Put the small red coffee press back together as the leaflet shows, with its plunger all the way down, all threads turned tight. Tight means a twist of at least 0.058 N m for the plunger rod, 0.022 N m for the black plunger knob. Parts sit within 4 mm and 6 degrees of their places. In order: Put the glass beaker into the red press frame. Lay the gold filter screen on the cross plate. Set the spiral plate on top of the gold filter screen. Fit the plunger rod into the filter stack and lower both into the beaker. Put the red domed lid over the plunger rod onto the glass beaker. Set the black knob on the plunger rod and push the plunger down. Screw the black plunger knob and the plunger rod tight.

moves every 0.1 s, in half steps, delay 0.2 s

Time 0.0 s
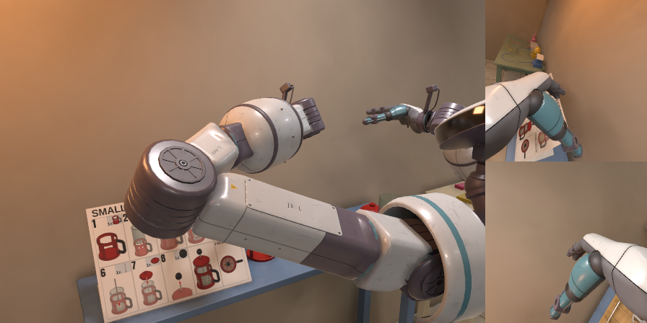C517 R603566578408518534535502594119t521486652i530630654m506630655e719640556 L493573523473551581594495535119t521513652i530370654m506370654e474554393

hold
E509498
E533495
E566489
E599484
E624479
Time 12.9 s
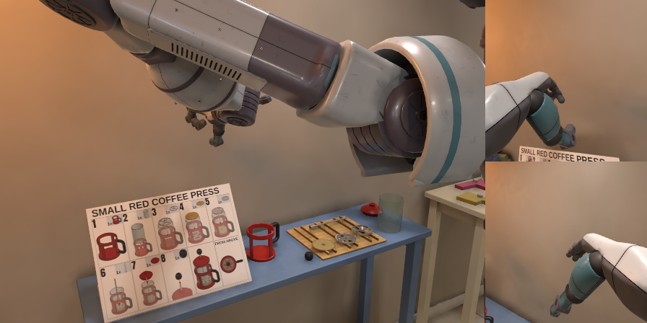C517 R606562587440578520449444566116t521490653i530627654m506626655e735593504 L472567528478581554562555444032t524478638i524406640m508445593e452479399

R527560503520484474500 L507560503482522521500t500496498i501506498e500496537
R526566500520482474500 L508560501481522518500t500493500i500505500e504494541
R526562500520482474500 L508554501484520517500t500491500i500505500e500500535
R528564501518482473500 L504542500487516514500t500496500i500505500e501500529
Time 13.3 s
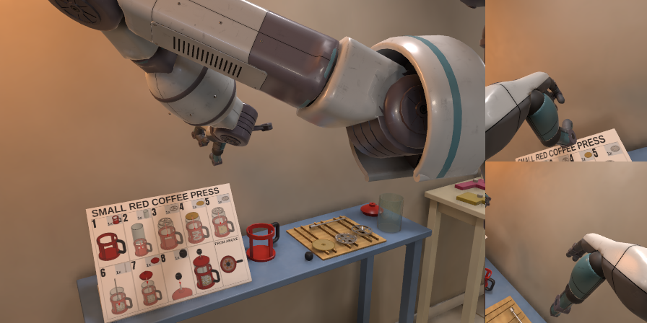C517 R612576588454585525431448550116t521490653i530627654m506626655e742589501 L473581528473584548543555428025t524473633i525411635m508445593e452478408

R528562501518482473500 L503526499492510509500i501505500
R526566500520482474500 L503514499t500501500
R527566498520482474500 Lt500499500i500502500
R528564501520484474500 Lt500497500i500501500
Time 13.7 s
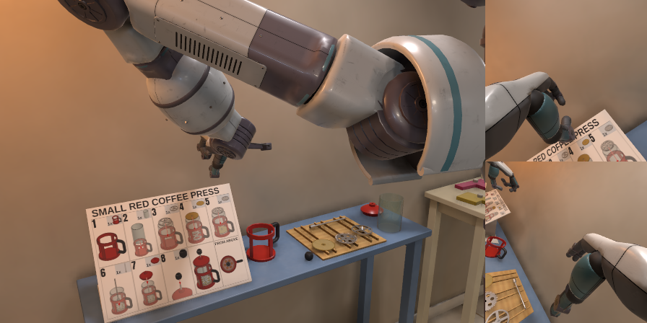C517 R618589588467589532416456533116t521490653i530627654m506626655e746585498 L474589528469585544530552420016t524468633i526417635m508445593e453478413

R526562500520484474500 Lt500498499i500504499m500500499
R526564500518482473500 Lt500499500i500501500m500501500
R528566501518482473500 Li500501500m500501500
R528566501520484474500 Lt500499500i500499500m500500501
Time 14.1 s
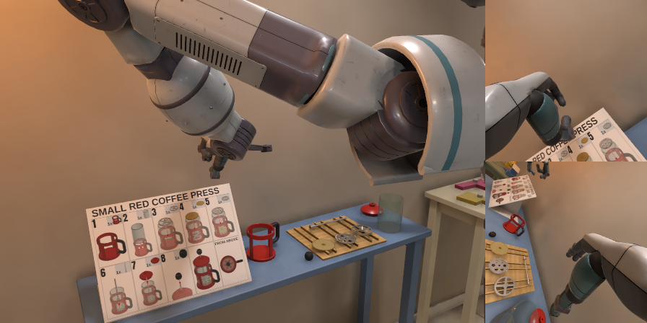C517 R625603588479588543406470516116t521490653i530627654m506626655e749584496 L475589528470585544530552420013t524466633i526420635m508446593e453478412

R527566498520484474500 Lt500499500i500499500
R527560498519484476500
R524556499516484477500
R518544499512488481500
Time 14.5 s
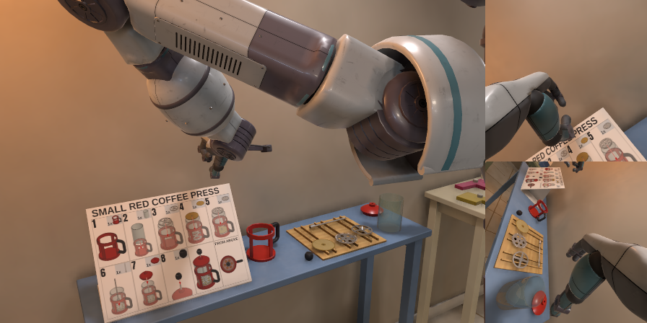C517 R631617589490584553401487500116t521490653i530627654m506626655e751583493 L475589528470585544531552420012t524465633i526419635m508446593e453478412

R512530498507492488500
R506516501505496493500
hold
R500500500
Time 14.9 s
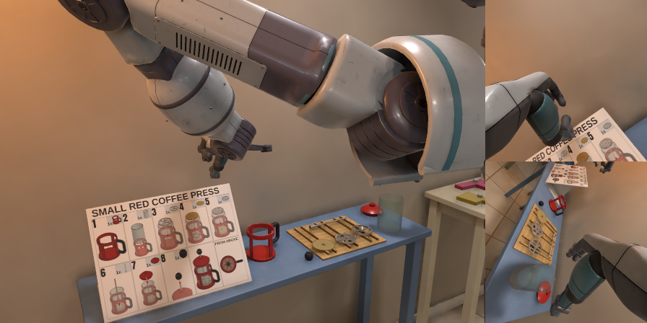C517 R635625589495580560400499492116t521490653i530627654m506626655e752582492 L475589528470585544531552420012t524465633i526419635m508446593e453478412

hold
R499502502
R494518508
R491536516
R489556521
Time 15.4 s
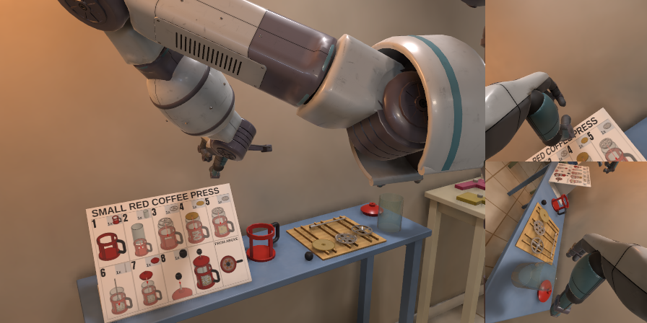C517 R635627590495580560400500492116t521490653i530627654m506626655e751583493 L475589528470585544531552420012t524465633i526419635m508446593e453478412

R488568523500498500500
R490570513
R498560506
R500544500
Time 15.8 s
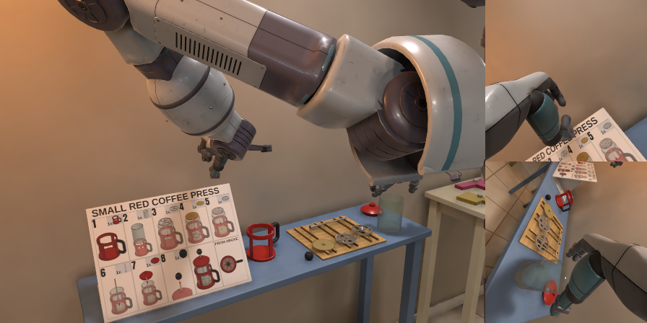C517 R632640594494580560400500490116t521490653i530627654m506626655e746590494 L474589528470585543531552420012t524465633i526419635m508446593e453478413

R501532498
R501518498
hold
hold
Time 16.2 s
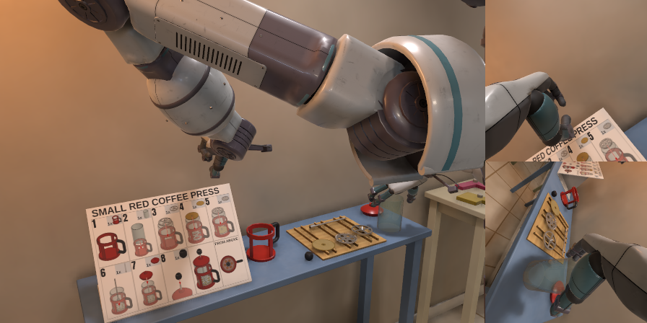C517 R632647594494580560400500491116t521490653i530627654m506626655e745593493 L475589528470585544531552420012t524465633i526419635m508446593e453478412

hold
Rt500504501i500497500m500498500
Rt500508501i500494500m500495500
Rt500511500i500491500m500492500
Rt500511500i500490500m500490500
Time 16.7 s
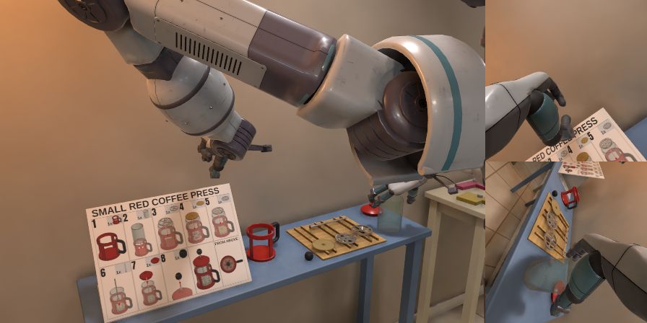C517 R632647594494580560400500491110t521493653i530623655m506624654e745593493 L475589528470585544531552420012t524465633i526419635m508446593e453478412

Rt500510500i500490500m500489500
Rt500510500i500489500m500489500
Rt500511500i500489500m500489500
Rt500510500i500499500m500489500
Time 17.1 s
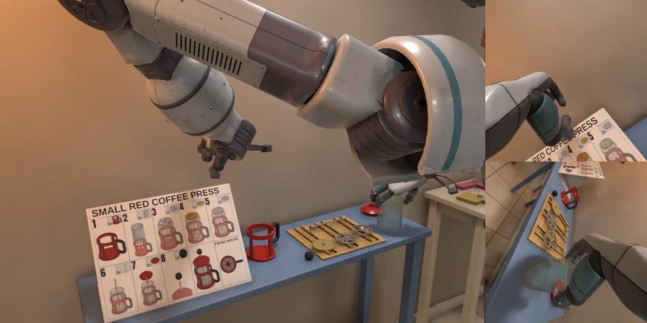C517 R632647594494580560400500491084t521506653i530610654m506611654e745593493 L475589528470585544531552420012t524465633i526419635m508446593e453478412

Rt500502500i500498500m500501500
Rt500509500i500493500m500500499
Rt500516499i500488500m500497499
Rt500518499i500487500m500495499
Rt501519499i499486500m500493500
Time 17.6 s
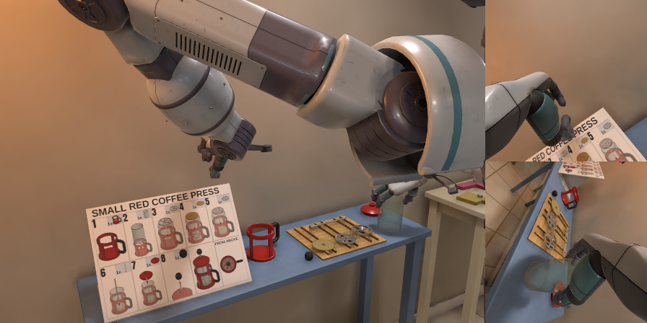C517 R632647594494580560400500491080t522509653i530609654m506609654e745593493 L475589528470585544531552420012t524465633i526419635m508446593e453478412

Ri499485500
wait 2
R498480499
R494456498
R484430496500498500500
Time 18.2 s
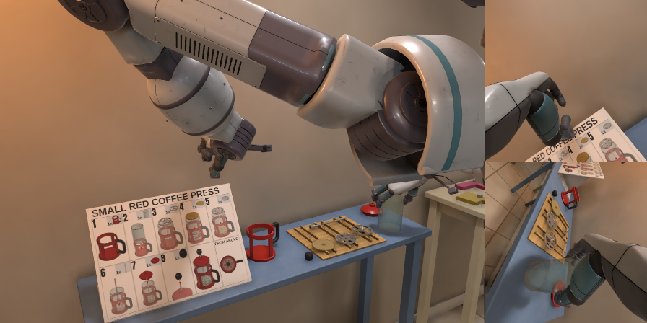C517 R632647594494580560400500491078t521509653i530608655m506607655e745592493 L475589528470585544531552420012t524465633i526419635m508446593e453479413

R471422487500494500500
R444432478500490500500
R421454471498486499500
R407466467498482499500
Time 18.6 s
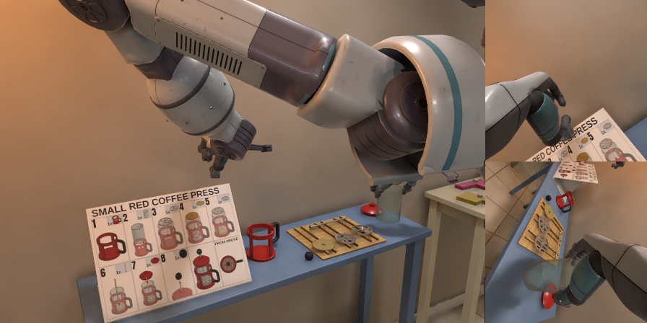C517 R628633592493580560401500488078t522509653i530608655m506607655e744589497 L475589528470585544531552420012t524465633i526419635m508446593e453478412

R406466466500482500500
R406466465500482500500
R408466465499482502500
R408466465499482502500
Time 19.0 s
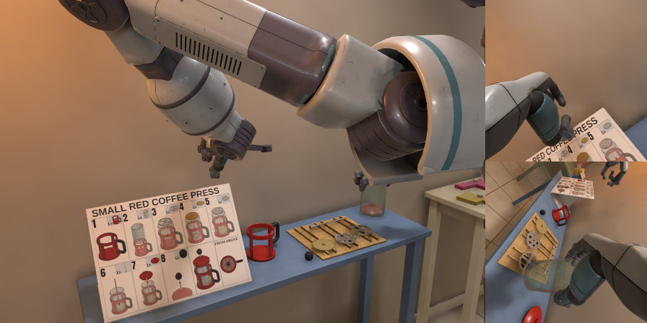C517 R608625585486580558403500476078t522509653i530608655m506607655e734594505 L474589528470585543531552420012t524465633i526419635m508446593e453478413

R408466465500482500500
R406470465500480500500
R406474466499480502500
R404482466499482502500
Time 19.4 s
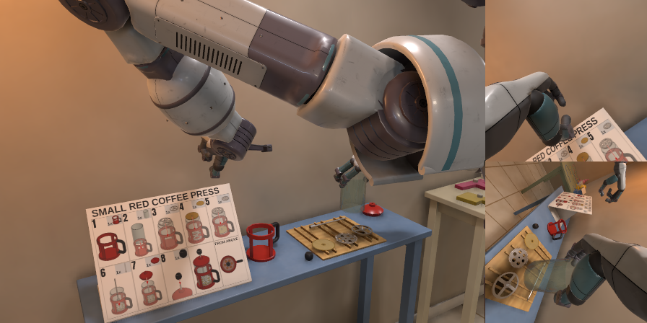C517 R588619578478580556407500463078t522509653i530608655m506607655e720596514 L475589528469585543531552420012t524465633i526419635m508446593e453478413

R404486466499482502500
R403490463500482500500
R403496463500482500500
R403502463500482500500
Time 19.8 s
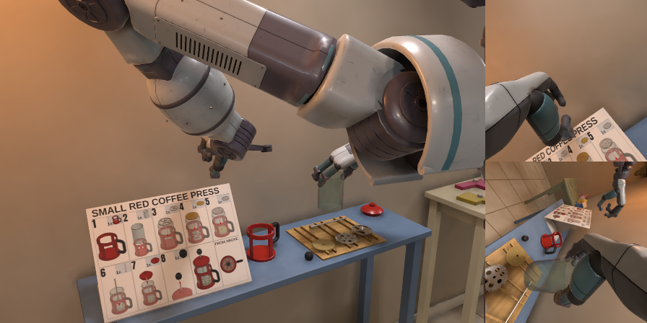C517 R568615570470580552413500451078t522509653i530608655m506607655e704599521 L475589528470585543531552420012t524465633i526419635m508446593e453478413

R404506466499482502500
R404508466499482502500
R405510464500482500500
R405508464502482501500
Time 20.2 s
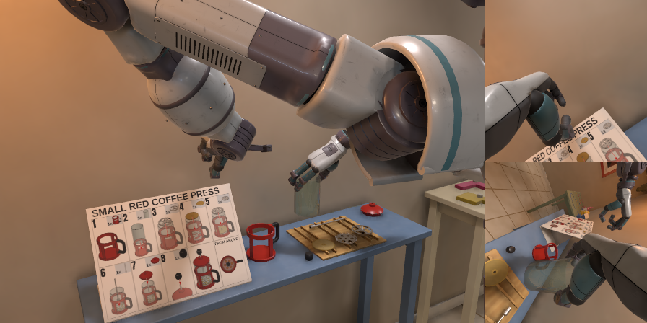C517 R547616563464580547420500440078t522509653i530608655m506607655e686601526 L474589528470585543531552420012t524465633i526419635m508446593e453478413

R405508464500482500500
R409508468499484502500
R417506471499484502500
R437506475500488500500 L500500500
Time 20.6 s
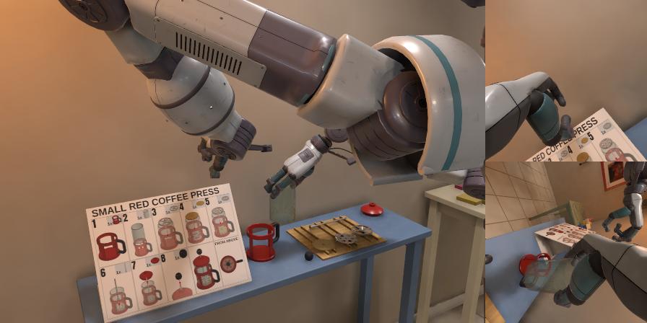C517 R526618555458580542429500430078t522509653i530608655m506607655e668601528 L475589528470585543531552420012t524465633i526419635m508446593e453478413

R458502482500492500500t499519499m501494499
R480500491
hold
hold
